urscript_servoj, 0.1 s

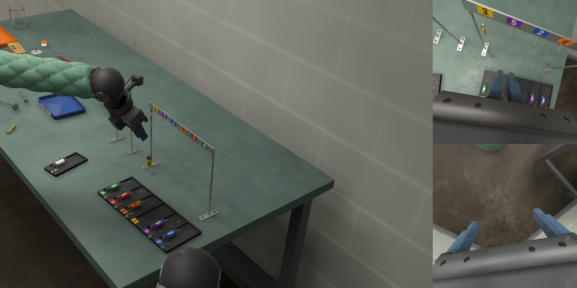R joints 110 28 -86 108 -69 97 -98, 641 24 213, 0 0 -100, 0 100 0, 110. L joints 47 122 -40 120 89 -71 -123, 478 756 196, 35 34 -87, 71 -71 1, 10. Torso joints 478. Camera 644 -521 998, 3 84 -54, 100 1 7
servoj([1.9237, 0.4909, -1.5008, 1.8917, -1.2018, 1.6903, -1.7074]) # right
rq_move(0) # right
servoj([0.8142, 2.1226, -0.6972, 2.0971, 1.5594, -1.2361, -2.1413]) # left
rq_move(231) # left
set_torso([0.478])

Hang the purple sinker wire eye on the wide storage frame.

servoj([1.9238, 0.4922, -1.5002, 1.8929, -1.2014, 1.6900, -1.7071]) # right
servoj([0.6704, 2.0440, -0.5295, 2.0214, 1.7072, -1.4616, -1.9233]) # left
